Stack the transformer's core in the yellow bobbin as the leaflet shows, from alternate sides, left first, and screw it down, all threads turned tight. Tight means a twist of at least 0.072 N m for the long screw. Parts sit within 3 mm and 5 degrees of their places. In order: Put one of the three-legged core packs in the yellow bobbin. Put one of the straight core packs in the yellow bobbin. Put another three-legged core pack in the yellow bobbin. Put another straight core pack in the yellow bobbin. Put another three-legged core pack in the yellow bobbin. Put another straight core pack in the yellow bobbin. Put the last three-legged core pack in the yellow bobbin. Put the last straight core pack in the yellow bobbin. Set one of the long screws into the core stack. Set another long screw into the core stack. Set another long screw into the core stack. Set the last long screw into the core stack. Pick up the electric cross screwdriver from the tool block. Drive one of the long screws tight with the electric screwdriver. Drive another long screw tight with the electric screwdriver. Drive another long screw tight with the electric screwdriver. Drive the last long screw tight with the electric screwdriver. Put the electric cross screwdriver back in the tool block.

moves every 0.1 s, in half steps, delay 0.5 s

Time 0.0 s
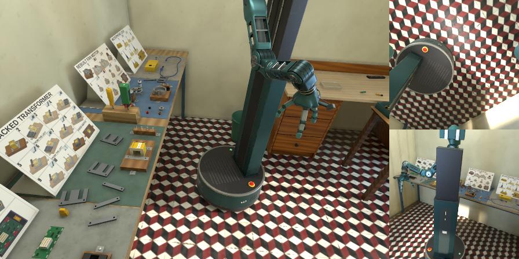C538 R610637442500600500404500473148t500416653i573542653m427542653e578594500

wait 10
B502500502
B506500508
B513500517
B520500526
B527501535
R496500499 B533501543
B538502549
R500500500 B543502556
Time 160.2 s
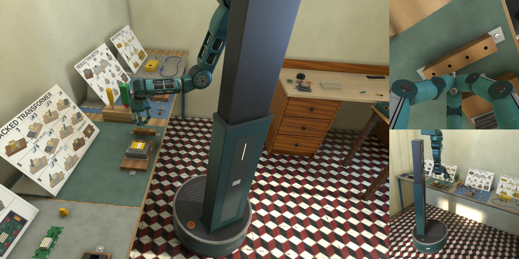C538 R437674483500600500549500413000t500491651i506504650m494504650e510611486

R526498437498464501500
R515510458498482499500
R507512481
R500504494500498500500
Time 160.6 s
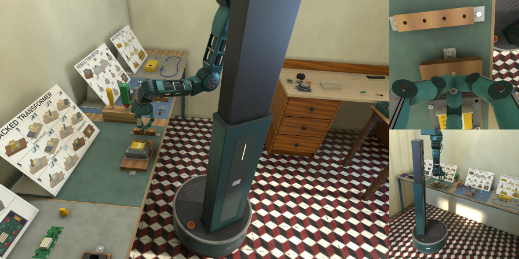C538 R444669466500600501580500440000t500491651i506504650m494504650e517612485

R500500500500500500500
hold
R500502500
R499508502
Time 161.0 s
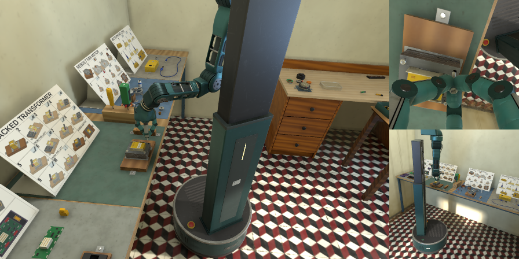C538 R450669453500600500594500465000t500491651i506504650m494504650e520613485

R499514502
R501514502
R500512500
R500508500
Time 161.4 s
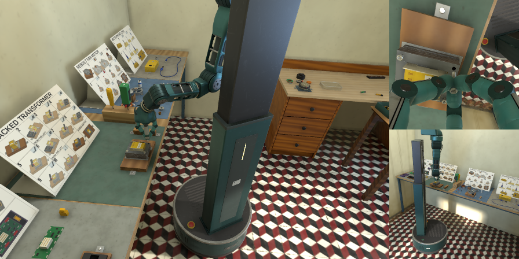C538 R450669452500600500594500466000t500491651i506504650m494504650e520613484

R500508500
hold
hold
hold
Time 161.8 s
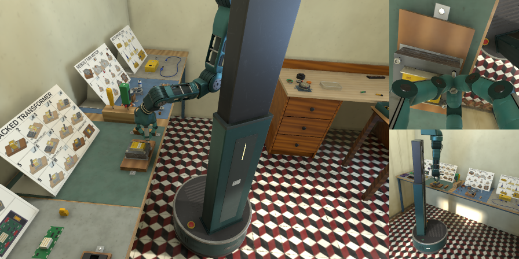C538 R450672452500600500594500466000t500491651i506504650m494504650e520613485

R500502500
R502504499
R502508499
R500510500
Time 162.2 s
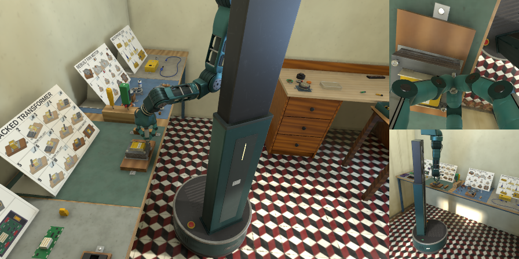C538 R450673452500600500594500466000t500491651i506504650m494504650e520613485

R500508500t500508495
hold
hold
hold
R500504500
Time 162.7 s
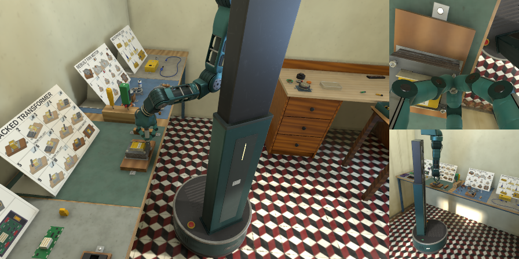C538 R450674452500600500594500466000t500491651i506504650m494504650e520613485

R500510500
R500512500
R500510500
hold
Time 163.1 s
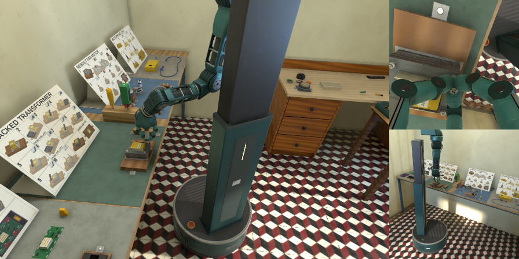C538 R450675452500600500594500466000t500491650i506504650m493504650e520613484

hold
hold
Rt500504498i496498498m504497498
Rt500500501i499500500m501500500
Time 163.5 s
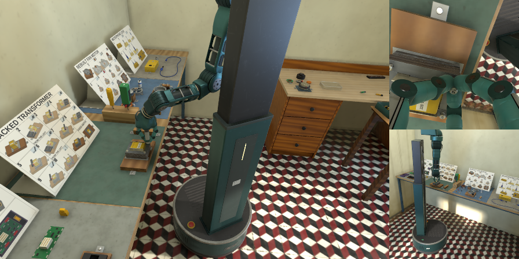C538 R450677452500600500594500466000t500491650i506504650m493504650e520613484

Rt500499500i501500500m499500500
Rt500499500i501501500m499501500
Rt500498499i502501499m498501499
Rt500497499i502501499m498501499
Rt500496500i503502500m497502500
Rt500496501i505503501m495503501
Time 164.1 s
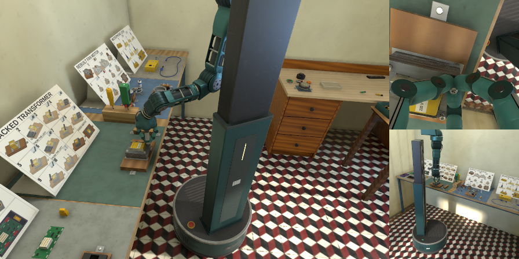C538 R450677452500600500594500466000t500491651i507504651m493504651e520613484

Rt500496502i505503502m495503502
hold
Rt500498501i503502501m497502501
hold
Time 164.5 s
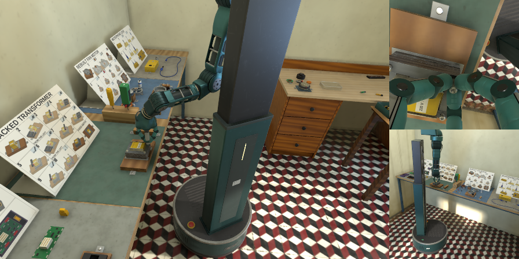C538 R450677452500600500594500466006t500487650i509505650m491505650e520613484

Rt500499500
hold
hold
R497474505500502500500t500494500i505503500m495503500
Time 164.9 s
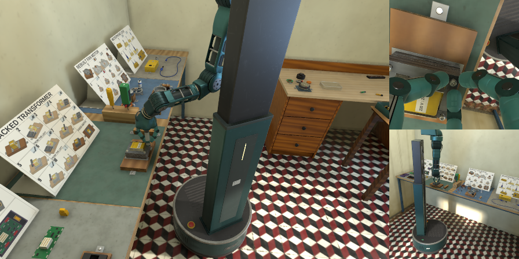C538 R450677452500600500594500466017t500483652i515508652m485508652e520613484

R492446515500506500500t500488500i510506500m490506500
R483422530500516500500t500484500i514508500m486508500
R476406546500528500500t500483500i515509500m485509500
R469394554500540500500t500484500i515509500m485509500
R467392559499548498500
R465394560501552498500
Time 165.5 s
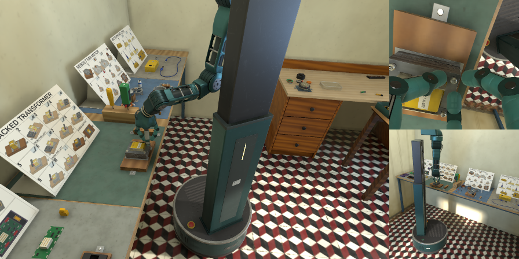C538 R450674453500600500594500465025t500479652i518510652m482510652e520613485

R463398562502556499500
R458412574502560499500
R450432589501562498500
R443460601502560499500
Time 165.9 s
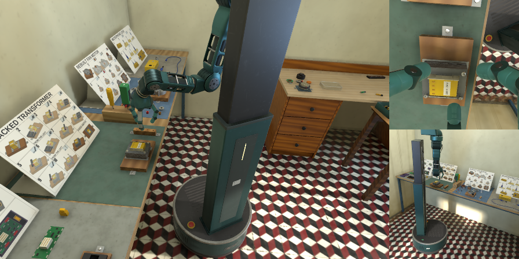C538 R445654462499600499583500445066t500458652i535520652m465520652e517612484

R439484608501556502500
R438496613500554500500
R437498611501552498500
R439500608502546499500
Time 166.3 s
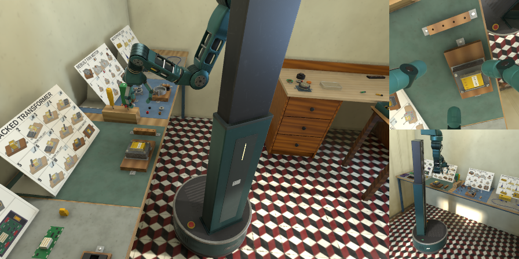C538 R437634476499600499555500416074t500455652i539523652m461523652e504608482

R441502602502538499500
R456510579501524502500
R471516552501514502500
R488514524
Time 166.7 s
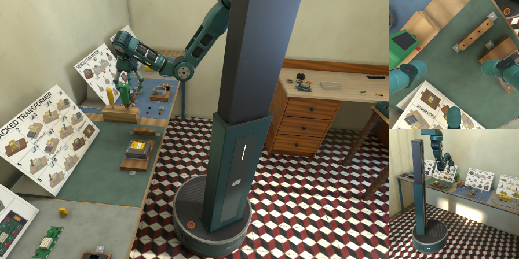C538 R424631499500600499517499401074t500455652i539523652m461523652e489601487

hold
hold
hold
hold
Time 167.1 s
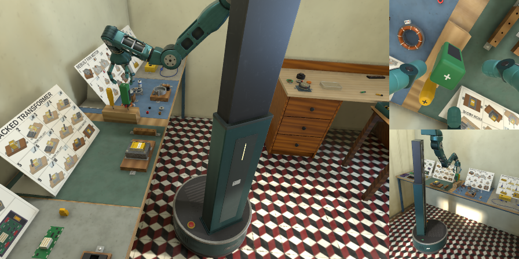C538 R412633519500600499492499400074t500455652i539523652m461523652e475591497

R499520498
R499544496
R501564496
R499574498
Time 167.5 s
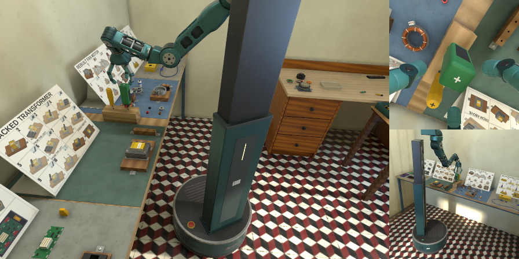C538 R412633519500600499491499400074t500455652i539523652m461523652e475591498

R500582500
R500578500
R500566500
R500550500
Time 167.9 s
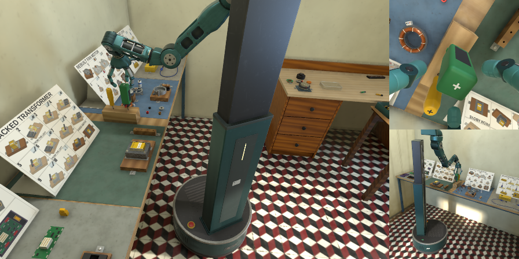C538 R412641519500600500492500400074t500455652i539523652m461523652e476592497

R500528500
R500510500
hold
hold
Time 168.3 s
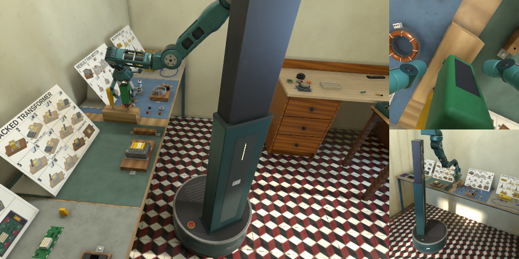C538 R412656519500600500491500400074t500455652i539523652m461523652e476592497

Rt500505500i496498500m504498500
hold
Rt500505500i496498500m504498500
Rt500505500i496498500m504498500
Rt500505500i496498500m504498500
